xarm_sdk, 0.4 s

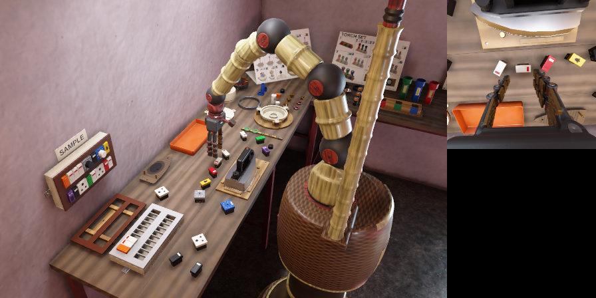R 576 -181 91, 0 1 -100, 2 100 1, 58. Base. Camera -47 1026 1122, 35 -72 -61, -90 -44 0
arm.set_servo_cartesian([576.3, -180.6, 90.6, 179.5, 0.3, 178.8])
arm.set_gripper_position(372)
base.move(0.0, 0.0, 0.0)

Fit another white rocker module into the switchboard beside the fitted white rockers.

arm.set_servo_cartesian([577.0, -179.3, 85.2, 180.0, 0.3, 178.8])
base.move(-0.1, 0.0, 0.0)
